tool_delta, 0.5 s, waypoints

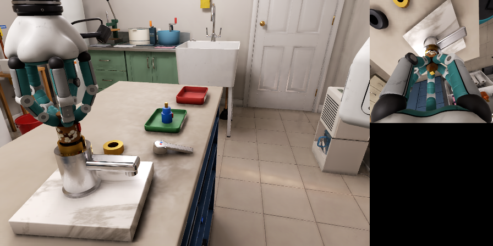R -199 152 360, 0 100 0, -2 0 -100, 19, tips 0 -17 146, 18 -6 147, 11 15 147, -11 13 146, -15 -5 146. Base. Camera 333, 0 43 90, 100 1 0

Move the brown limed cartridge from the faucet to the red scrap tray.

R500500494501500499486t500525483i465511473m479471473r522471473l533510474 B500500500
